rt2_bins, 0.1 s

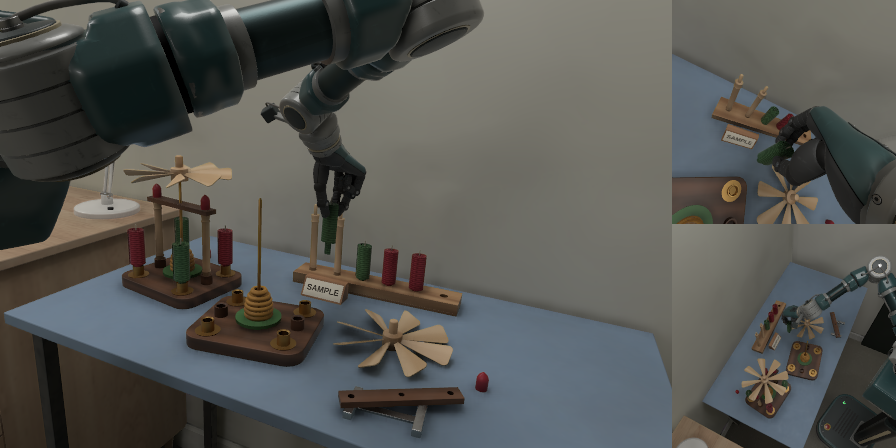R 591 -26 1017, 0 5 -100, 100 3 0, 15, tips 15 32 123, 23 62 124, 6 62 124, -10 43 55, -22 42 50. Base. Camera -104 -580 1248, 76 59 -28, 62 -78 6

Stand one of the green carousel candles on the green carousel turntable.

0 115 142 127 130 128 133 255 128 128 128 128 128 128 128 128 128 128 128 128 128 128 128 128 128 128
